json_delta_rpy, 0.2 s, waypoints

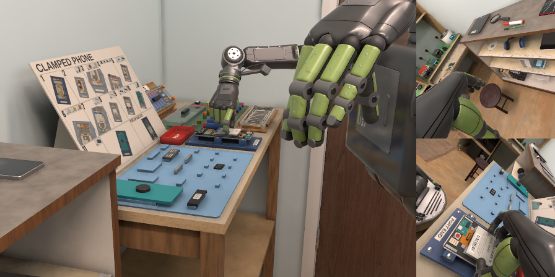R 328 -436 35, -1 1 -100, 29 96 0, 33, tips 15 14 110, 16 79 110, 6 44 65, -10 41 58, -21 41 53. L 295 369 277, 0 1 -100, -83 -55 -1, 96, tips 15 12 123, 21 -106 124, 4 -106 125, -13 -107 122, -28 -104 102. Base. Camera 439 792 388, -4 -96 -29, -100 4 1

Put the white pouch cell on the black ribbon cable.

{"right": {"position": {"x": 0.1, "y": 1.5, "z": -4.0}, "rotation": {"roll": -0.1, "pitch": 0.1, "yaw": -0.5}, "grip": 0.18, "thumb": {"thumb_x": 0.3, "thumb_y": 4.0, "thumb_z": -0.6}, "index": {"index_x": 0.3, "index_y": -4.1, "index_z": -0.3}, "middle": {"middle_x": 0.0, "middle_y": 0.1, "middle_z": 0.0}, "ring": {"ring_x": -0.2, "ring_y": -0.5, "ring_z": 0.4}, "little": {"little_x": 0.4, "little_y": 0.0, "little_z": 0.0}}, "left": {"position": {"x": 0.6, "y": 0.2, "z": -0.2}, "rotation": {"roll": 0.2, "pitch": 0.2, "yaw": -0.2}}, "base": {"forward": 0.1, "left": 0.4, "turn_left": 0.0}}
